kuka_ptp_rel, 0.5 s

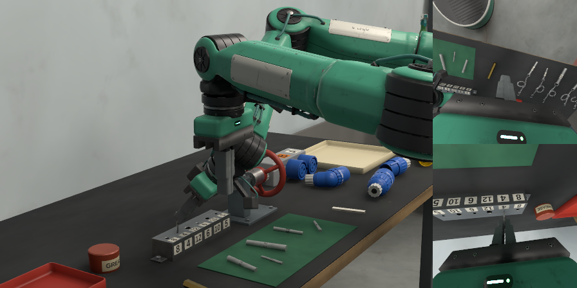R joints 102 13 -125 93 58 -71 117, 700 -84 83, 60 -27 -75, 41 91 0, 4. L joints 98 43 -90 97 -83 95 -156, 610 220 233, 0 -1 -100, 51 86 -1, 0. Torso joints 584. Camera 610 1302 559, 1 -97 -23, -100 -1 -2

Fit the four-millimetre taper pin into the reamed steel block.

R: PTP_REL {A1 -1.30, A2 -0.28, A3 -0.29, A4 -0.69, A5 -1.08, A6 0.31, A7 0.55}
R: GRIP(1.3)
